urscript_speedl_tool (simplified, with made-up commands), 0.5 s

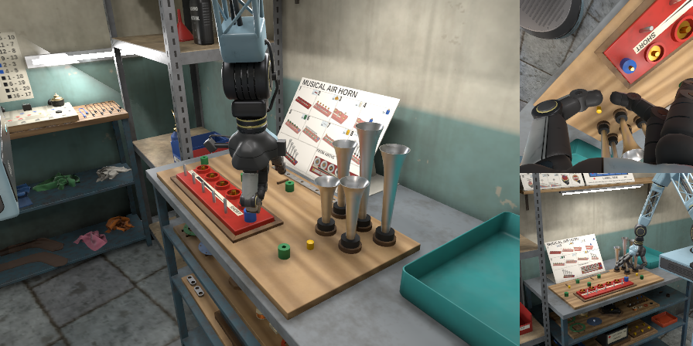R -20 404 724, 2 100 9, 23 -10 97, 11, tips 0 -18 158, 30 123 158, 0 16 160, -30 125 157. Base. Camera 523, -2 42 91, 100 4 0

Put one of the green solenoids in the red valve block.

speedl(in_tool([-0.111, -0.091, 0.093, 0.00, 0.00, 0.00]), a=5)
rq_move(200)
set_thumb([0.000, -0.011, 0.000])
set_index([0.000, 0.000, 0.000])
set_middle([0.000, 0.011, 0.000])
set_ring([0.000, 0.000, 0.000])
set_base([0.000, 0.000, 0.000])
